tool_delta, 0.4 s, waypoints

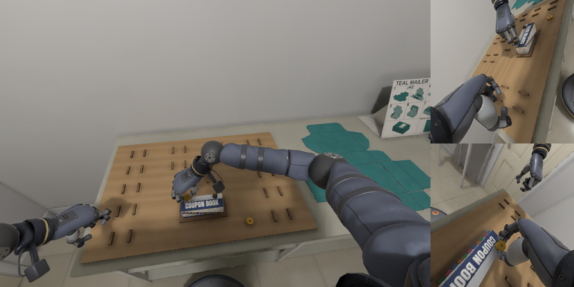R -100 598 285, 0 100 0, -94 0 -35, 15, tips 8 31 124, 24 60 125, 7 63 125, -10 41 58, -21 40 53. L -355 565 164, 0 100 0, -53 0 -85, 18, tips 17 -24 106, 17 -70 108, 6 -44 74, -10 -41 66, -21 -39 60. Base. Camera 1550, 0 73 68, 100 0 0

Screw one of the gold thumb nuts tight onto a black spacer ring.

R500500500500500500499t500498499i500501499m500502500r500500501l500500501 L500500500500500500501t499500500i500500500m500500500r500500500l500500500 B500500500
